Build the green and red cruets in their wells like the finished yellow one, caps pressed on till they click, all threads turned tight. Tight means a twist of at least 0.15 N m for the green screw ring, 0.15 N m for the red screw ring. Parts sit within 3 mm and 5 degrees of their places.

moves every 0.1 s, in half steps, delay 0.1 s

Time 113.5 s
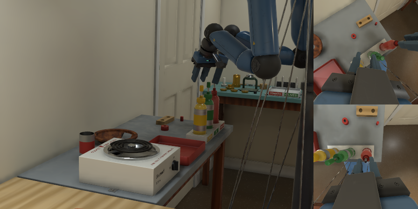C512 R565579738475597505522500597023e654545717 L541571707481588544592501538032e588543615

R567478555500534500500 L440576528488534500504
R581494566500542500500 L440578528487536501500
R585498569502542499500 L440578528486538499506
R579500567502540499500 L439580527486540499500
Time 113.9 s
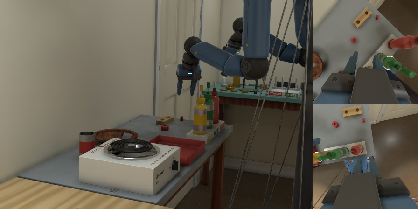C512 R577571746475596510539501592023e661543712 L529587713492591540599503514047e581546630

R570502559502534499500 L439580527486540499505
R549502543502526499500 L443578525486540499500
R530500527502516499500 L449574523487538501500
R515500514 L462570522491524501500
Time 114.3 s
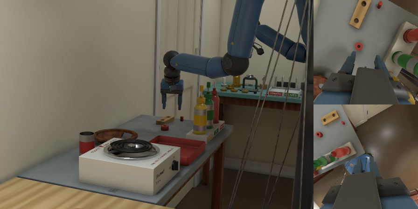C512 R593571759479596516563500578023e664542703 L516605720504595531599501483058e566544646

R506500506500502500500 L474564520
L491550512
L500532507
L504516502
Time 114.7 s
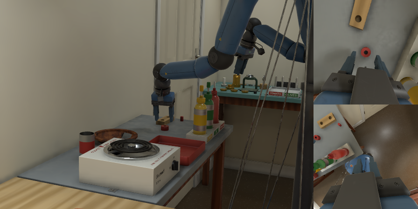C512 R595571762480596517566500575023e663542702 L508621725508597525595500469058e557541655

hold
hold
hold
L499506503
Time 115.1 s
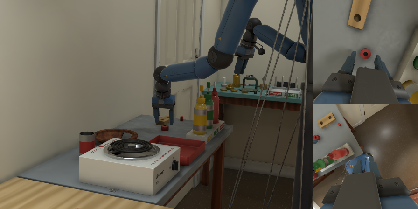C512 R596571762480596517566500575023e663542702 L508623725508597525595500469058e556540656

L500514504
L501522506
L502528508
L501524506
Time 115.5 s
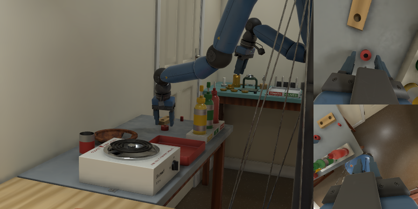C512 R596571762480596517566500575023e663542702 L508626726508597525595500469058e555540658

L500516504
L501508502
hold
hold
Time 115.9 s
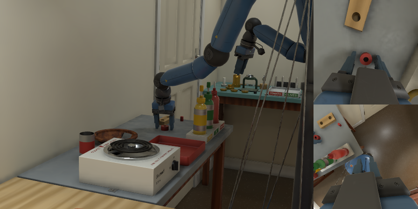C512 R595571762480596517566500575023e663542702 L508630727508597525595500469058e553538660

L500500500498500501473
hold
L500500500500500500500
hold
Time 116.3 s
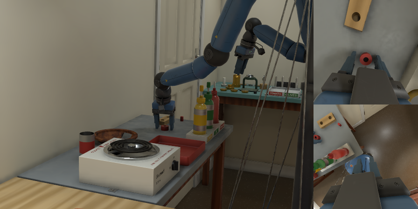C512 R596571762480596517566500575023e663542702 L508630727507597524595500469058e553538660

hold
L500498500
hold
hold
L500496500500500500494
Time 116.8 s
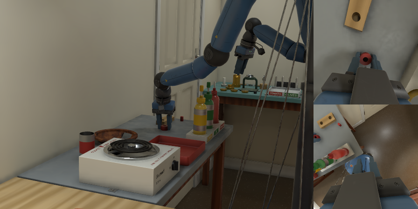C512 R596571762480596517566500575023e663542702 L508630727508597524595500469035e553538660

L500486500
L500474500
L500460500
L502460499
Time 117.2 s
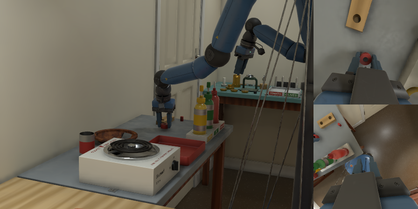C512 R595571762480596517566500575023e663542702 L508627727507597524595500469035e554539659

L500468500
L500482500
L500494500
hold
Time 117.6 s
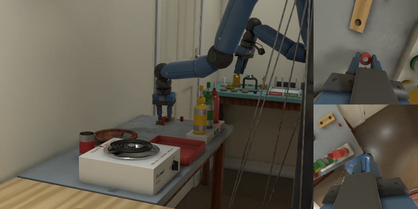C512 R596571762480596517566500575023e663542702 L509620727507597524595500469035e556540657

hold
R496504505501494502503 L505488501
R490508515504488507510 L510472501500496500500
R479514531506476515500 L518448503500494500500
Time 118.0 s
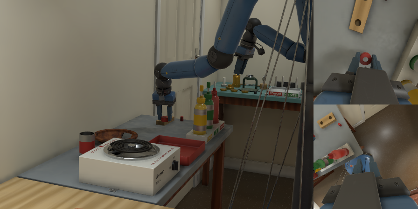C512 R595571762479596517565500576023e663542702 L509619727508597524595500469035e557540656

R470520543509466520518 L526426505500492500500
R463524552511458523500 L532412507500490500500
R461528556512452528508 L535404507499488498500
R462528550513450530500 L537400508499488498500
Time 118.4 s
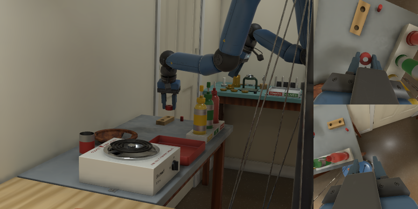C512 R589575771462591516545503589042e658542700 L514604728505597525597501475035e562542652

R463530543513452530509 L540402509501488497500
R461540532510452529500 L546404510502486499500
R459550517506450529508 L555410511500484500500
R468556489499450531500 L571430514499486498500
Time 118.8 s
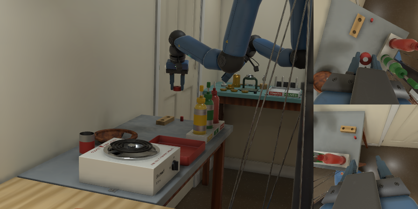C512 R580583781439579504508501600059e649544706 L523582730503597526599501485035e566543651

R478554459497452530500 L587454518499488498500
R489542442491452528500 L597478519500488500500
R497530437488450528503 L602492519502488499500
R503526431486450527500 L596498518501490497500
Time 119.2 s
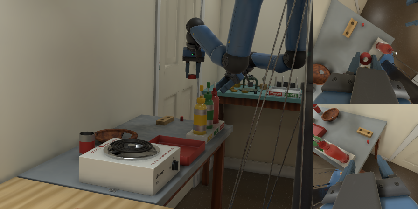C512 R575594774426562476471502596067e645545713 L541572734500597525600501496035e571544650

R505524425485452525500 L585500517501492497500
R505520430485452525500 L561502513500494500500
R503518438486454524500 L537502508500496500500
R496520442491470517500 L516500504
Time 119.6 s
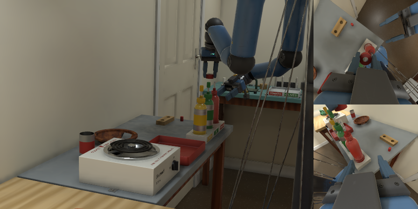C512 R575599760428545447441502581070e642546722 L558571737499597526600500502035e575544649

R488524444497486506500
R484520456
R485510474
R491504489500500500500
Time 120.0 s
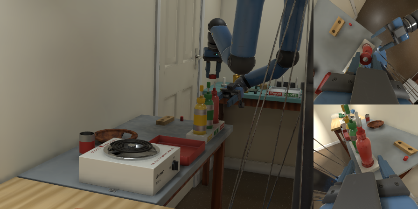C512 R573604747436535431427500568070e641546724 L561572738499597526600500503035e575544649

hold
hold
hold
hold
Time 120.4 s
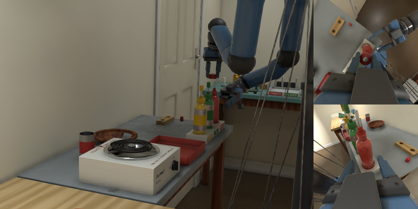C512 R572605746436534431427500568070e641546724 L561572737499597526600500503035e575544649

L507502500
L514506504
L515508505
R500500500 L513508506499498498500
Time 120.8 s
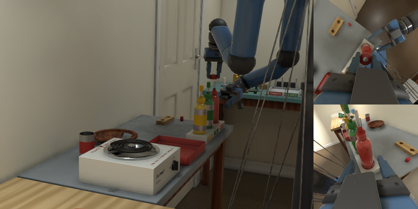C512 R572605746436535431427500568070e641546724 L562572738499597526600500503035e575544649

L508514502
R499500498 L503520501500500500500
R492504491 L500530500
R484508484 L500536500
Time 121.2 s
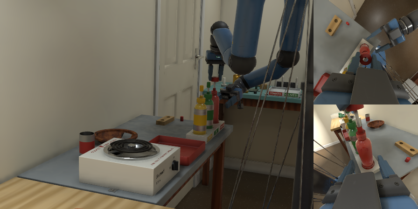C512 R572605746436534431427500568070e641546723 L564576739499597525600500504035e576544649

R478510478 L501534497
R473512474 L499528498
R474514471 L500526500
R474514471 L500524500
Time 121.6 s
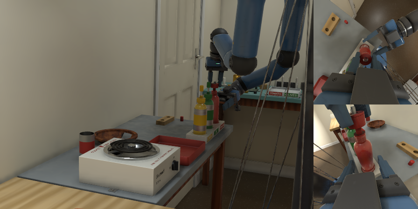C512 R567607741436535431427500568070e641546723 L564583738499597525600500504035e576545647

R477512476500502500500 L500520500
R483508482 L500516500
R491504489 L502510499
hold
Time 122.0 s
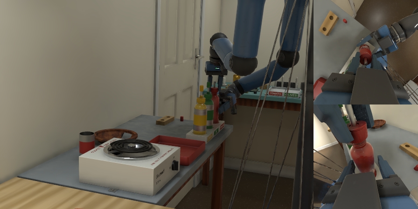C512 R562610736436534432427500569070e641546723 L564588739499597525600500504035e576545646

hold
hold
R499500503500500500472 L500502500500500500513
hold
R500500500
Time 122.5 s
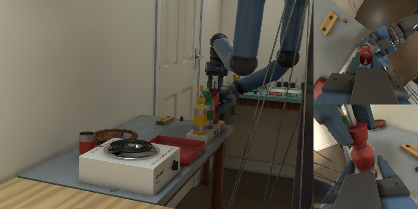C512 R562610735435534432427500569070e640546723 L564588739499597526600500504035e576545646

hold
hold
hold
L500500500497500499500
R500500500500500500490 L499500498495500499500
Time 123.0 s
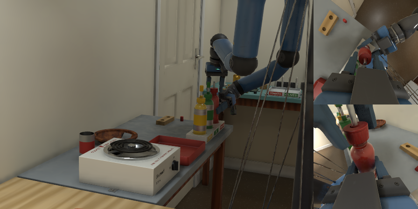C512 R562610735435534432427500569050e641546723 L564588739499597526600500504048e576545646

L499500498488500500500
L501500497481500500500
L499500498476500498500
L498500497474500499500
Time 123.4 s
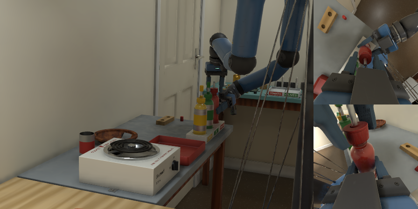C512 R562610735435534432427499569050e641546723 L564588738499598517600500504048e575544650

L499500498478500499500
L501500497486500499500
L501500497491490501500
L500500500497472499500
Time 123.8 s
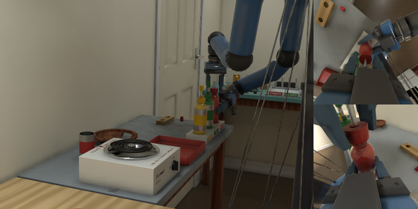C512 R562610736435534432427500569050e640546723 L564588738500600501600500504048e574542659

L500500500499468498500
hold
L500498500500496500500
hold
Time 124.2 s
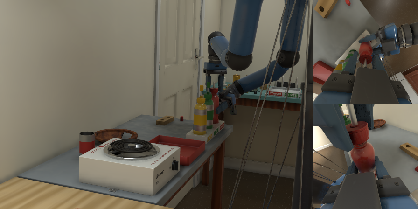C512 R562610735435534432427500569050e640546723 L564588738501600500598500521048e574542660

L500500500500500500479
hold
hold
hold
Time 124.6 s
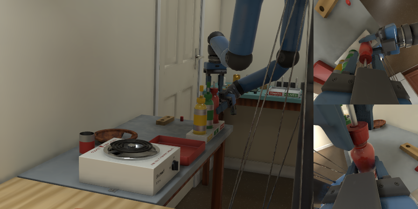C512 R562610735435534432427500569050e641546723 L564588738501600500598500521046e574542660

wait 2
L500500500
L500502500500500500490
L500504500500522500500
L500504500500562500500
L500504500500588500500
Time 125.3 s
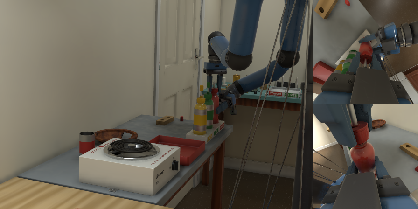C512 R562610735435534432427500569050e640546723 L564588738500600500599500515034e574542660

L500504500500596500500
L500504500500600500500
L500504500500600500500
R500500500499500498500 L502504499500598500500
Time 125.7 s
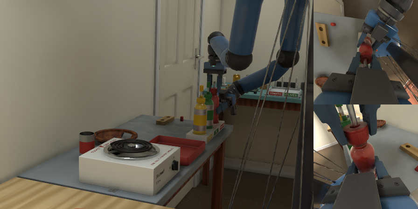C512 R562610735435534432427499569050e640546723 L564589738500600500585500448033e574542660

L502504499500598500500
L502504499500600500500
L502504499500600500500
L502504499500598500500
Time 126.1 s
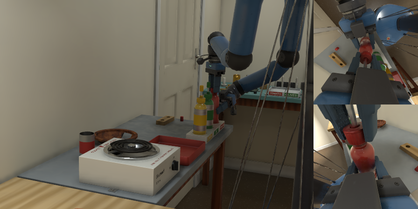C512 R562610735435534432427499569050e641546723 L564589738500600500537500407033e574542660

L502504499500598500500
L501504497500598500500
L501504497500600500500
L501504497500600500500
